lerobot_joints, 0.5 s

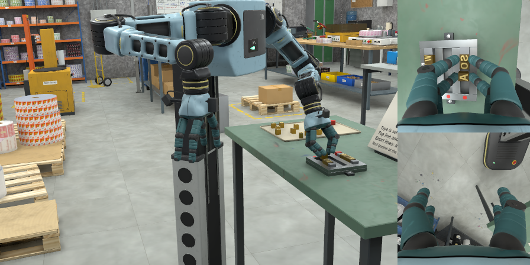R joints 91 147 -102 138 -99 83 82, 151 -482 1070, 0 0 -100, 0 100 0, 112, tips 19 -66 131, 19 66 131, -19 66 131, -19 -66 131. L joints 28 45 -78 127 17 -70 122, 334 63 924, 36 -24 -90, -74 -66 -12, 14, tips 19 15 131, 19 -15 131, -19 -16 131, -19 16 131. Torso joints 857. Base. Camera 627 -1361 1369, -46 85 -25, 88 46 -4
{"right_j1.pos": 90.9, "right_j2.pos": 146.6, "right_j3.pos": -102.5, "right_j4.pos": 137.7, "right_j5.pos": -99.4, "right_j6.pos": 82.6, "right_j7.pos": 81.8, "right_grip.pos": 100, "right_thumb_x.pos": 18.6, "right_thumb_y.pos": -65.9, "right_thumb_z.pos": 131.1, "right_index_x.pos": 18.6, "right_index_y.pos": 65.8, "right_index_z.pos": 131.2, "right_middle_x.pos": -18.6, "right_middle_y.pos": 65.7, "right_middle_z.pos": 131.2, "right_ring_x.pos": -18.6, "right_ring_y.pos": -65.8, "right_ring_z.pos": 131.2, "left_j1.pos": 27.8, "left_j2.pos": 44.8, "left_j3.pos": -78.4, "left_j4.pos": 126.6, "left_j5.pos": 16.6, "left_j6.pos": -70.0, "left_j7.pos": 122.3, "left_grip.pos": 13, "left_thumb_x.pos": 18.5, "left_thumb_y.pos": 15.3, "left_thumb_z.pos": 131.2, "left_index_x.pos": 18.6, "left_index_y.pos": -15.1, "left_index_z.pos": 131.1, "left_middle_x.pos": -18.6, "left_middle_y.pos": -16.3, "left_middle_z.pos": 131.5, "left_ring_x.pos": -18.6, "left_ring_y.pos": 16.2, "left_ring_z.pos": 131.4, "t1.pos": 856.6, "forward.pos": 0.0, "left.pos": 0.0, "turn_left.pos": 0.0}

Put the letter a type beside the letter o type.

{"right_j1.pos": 90.9, "right_j2.pos": 146.6, "right_j3.pos": -102.5, "right_j4.pos": 137.7, "right_j5.pos": -99.5, "right_j6.pos": 82.6, "right_j7.pos": 81.8, "right_grip.pos": 100, "right_thumb_x.pos": 18.6, "right_thumb_y.pos": -65.8, "right_thumb_z.pos": 131.2, "right_index_x.pos": 18.6, "right_index_y.pos": 65.7, "right_index_z.pos": 131.2, "right_middle_x.pos": -18.6, "right_middle_y.pos": 65.7, "right_middle_z.pos": 131.2, "right_ring_x.pos": -18.6, "right_ring_y.pos": -65.7, "right_ring_z.pos": 131.2, "left_j1.pos": 27.2, "left_j2.pos": 43.9, "left_j3.pos": -78.8, "left_j4.pos": 124.6, "left_j5.pos": 15.8, "left_j6.pos": -68.8, "left_j7.pos": 122.0, "left_grip.pos": 13, "left_thumb_x.pos": 18.5, "left_thumb_y.pos": 15.4, "left_thumb_z.pos": 131.2, "left_index_x.pos": 18.6, "left_index_y.pos": -15.4, "left_index_z.pos": 131.2, "left_middle_x.pos": -18.6, "left_middle_y.pos": -4.9, "left_middle_z.pos": 127.0, "left_ring_x.pos": -18.6, "left_ring_y.pos": 4.4, "left_ring_z.pos": 126.4, "t1.pos": 856.6, "forward.pos": -0.1, "left.pos": -0.1, "turn_left.pos": 0.0}
